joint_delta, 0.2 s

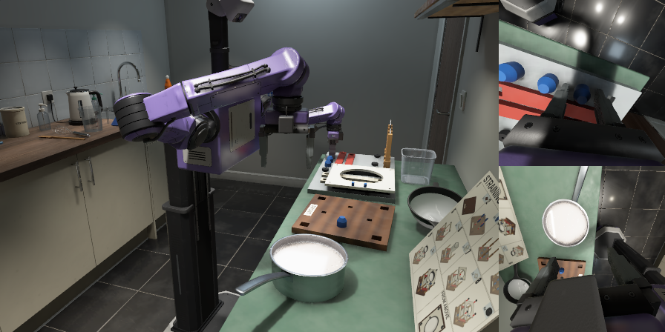R joints 154 72 50 113 67 131 -117, 410 -345 303, 0 0 -100, -96 -29 0, 94. L joints 147 128 46 105 -72 -129 48, 316 587 38, 0 0 -100, -24 97 0, 48. Torso joints 766. Base. Camera 684 -1131 578, -40 86 -32, 91 42 -2

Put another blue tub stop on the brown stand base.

L500502501502497501499460 B500500500
